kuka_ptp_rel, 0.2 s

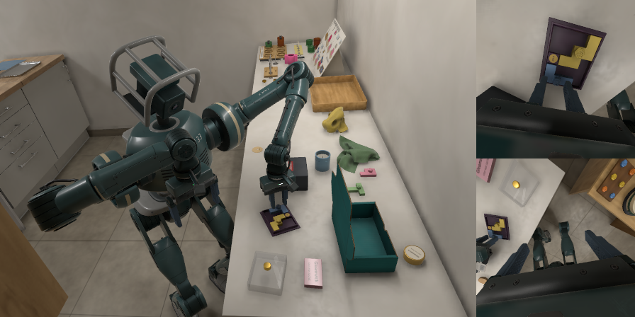R joints 125 34 -90 108 -56 99 -103, 352 -103 244, 0 0 -100, 0 -100 0, 110. L joints -43 134 37 132 106 -60 45, 331 210 40, -1 0 -100, -38 -92 0, 33. Torso joints 267. Base. Camera 952 -368 851, -67 46 -58, 63 77 -11

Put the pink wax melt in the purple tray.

R: PTP_REL {A1 0.00, A2 -0.04, A3 0.00, A4 -0.05, A5 0.00, A6 0.01, A7 -0.01}
L: PTP_REL {A1 5.28, A2 -4.40, A3 -0.38, A4 -1.45, A5 4.06, A6 -5.58, A7 -5.81}
L: GRIP(36.0)
